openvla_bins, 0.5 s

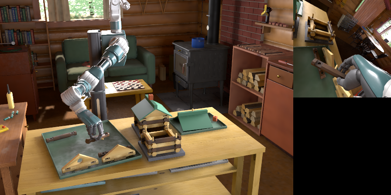R -243 186 1508, 2 94 34, 90 13 -43, 17, tips 15 31 124, 24 63 125, 6 63 125, -10 43 56, -22 42 51. Base. Camera 810, -2 -94 -34

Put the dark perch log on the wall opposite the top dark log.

169 120 139 129 58 105 7 128 128 128 128 128 128 128 128 128 128 128 128 128 128 128 128 128 128
